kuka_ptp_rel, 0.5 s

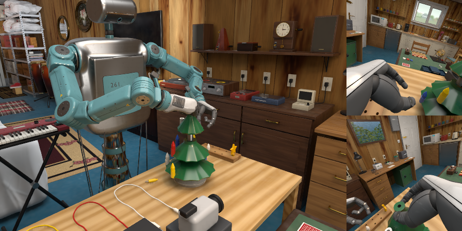R joints 56 18 -34 78 81 -66 23, 555 -14 1088, -34 72 -61, 90 43 0, 9, tips 16 29 124, 16 62 126, 6 45 63. L joints 33 62 -58 122 5 -34 126, 478 168 981, 30 -76 -57, -93 -37 0, 13, tips 15 -27 124, 15 -67 125, 6 -43 73. Torso joints 370. Base. Camera 1116 -676 1345, -67 68 -29, 72 70 -2

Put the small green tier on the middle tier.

R: PTP_REL {A1 -2.81, A2 -0.01, A3 -0.27, A4 0.23, A5 -1.12, A6 2.32, A7 -1.14}
R: GRIP(0.0)
L: GRIP(12.0)
